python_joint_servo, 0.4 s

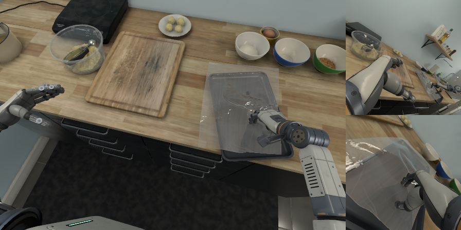R joints 65 74 -70 83 95 -49 -20, 496 -373 930, 0 -1 -100, 92 39 0, 53, tips 15 13 125, 24 81 125, 6 80 125, -10 40 66, -21 39 60. L joints -17 34 51 115 114 -72 24, 350 284 1092, 20 -96 -19, -98 -18 -11, 96, tips 15 12 123, 21 -106 124, 4 -106 125, -13 -107 122, -28 -104 102. Torso joints 586. Camera 186 -128 1556, 42 11 -90, 24 -97 0
right.servo_j([1.132, 1.295, -1.230, 1.444, 1.664, -0.855, -0.352])
right.gripper.move(0.053)
right.move_thumb(0.015, 0.013, 0.125)
right.move_index(0.024, 0.081, 0.125)
right.move_middle(0.006, 0.080, 0.125)
right.move_ring(-0.010, 0.040, 0.066)
right.move_little(-0.021, 0.039, 0.060)
left.servo_j([-0.300, 0.592, 0.885, 2.002, 1.996, -1.265, 0.425])
left.gripper.move(0.096)
left.move_thumb(0.015, 0.012, 0.123)
left.move_index(0.021, -0.106, 0.124)
left.move_middle(0.004, -0.106, 0.125)
left.move_ring(-0.013, -0.107, 0.122)
left.move_little(-0.028, -0.104, 0.102)
torso.move(0.586)

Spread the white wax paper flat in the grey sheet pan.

right.servo_j([1.124, 1.290, -1.232, 1.436, 1.665, -0.847, -0.358])
right.gripper.move(0.052)
right.move_index(0.023, 0.081, 0.125)
right.move_middle(0.006, 0.080, 0.126)
left.servo_j([-0.299, 0.593, 0.883, 2.002, 1.995, -1.264, 0.426])
